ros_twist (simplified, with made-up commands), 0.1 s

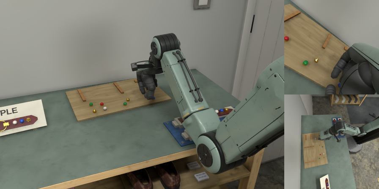R 671 -149 901, -1 0 -100, 94 -35 -1, 7, tips 22 37 129, 24 75 131, 8 52 89, -13 49 80. Base. Camera -10 431 1393, 68 -56 -48, -64 -77 -1

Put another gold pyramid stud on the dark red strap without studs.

twist: {linear: {x: 0.103, y: 0.024, z: -0.051}, angular: {x: 0.00, y: 0.00, z: 0.00}}
gripper: {position: 0.007}
thumb: {thumb_x: 0.000, thumb_y: 0.000, thumb_z: 0.000}
index: {index_x: 0.000, index_y: 0.000, index_z: 0.000}
middle: {middle_x: 0.000, middle_y: 0.000, middle_z: 0.000}
ring: {ring_x: 0.000, ring_y: 0.000, ring_z: 0.000}
cmd_vel: {linear: {x: 0.000, y: 0.000}, angular: {z: 0.00}}
